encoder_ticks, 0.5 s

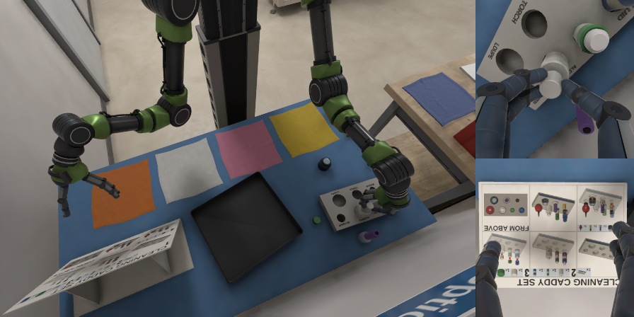R joints 64 12 117 9 -76 -145, 389 -656 1057, 55 0 -83, -8 100 -5, 126, tips 0 -75 146, 12 74 147, -12 74 147. L joints -3 35 66 -19 -70 -145, 719 212 927, -5 -5 -100, 87 49 -7, 14, tips 0 14 144, 12 -17 146, -12 -18 146. Torso joints 675. Base. Camera 765 -294 1738, -44 15 -88, 37 93 -3
2777,2182,3375,2148,1180,402,126,0,-75,146,12,74,147,-12,74,147,2013,2441,2800,1830,1256,397,14,0,14,144,12,-17,146,-12,-18,146,675,0,0,2048

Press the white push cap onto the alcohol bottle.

2776,2182,3374,2147,1180,402,126,0,-75,146,12,74,147,-12,74,147,2012,2440,2780,1827,1275,405,0,0,-4,135,12,-1,140,-12,0,140,675,0,0,2048
